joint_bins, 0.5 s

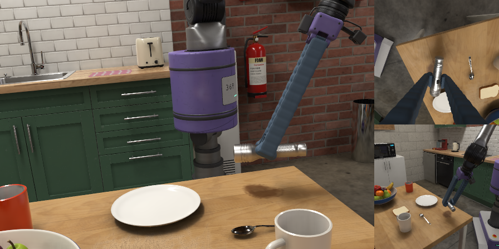R joints 36 57 77 149 -57 -39, 570 -610 115, -35 -28 -89, 41 -90 12, 28. Torso joints 202. Camera 905 -1374 388, -57 78 -25, 81 58 -8

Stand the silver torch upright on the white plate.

159 88 200 108 225 169 0 128
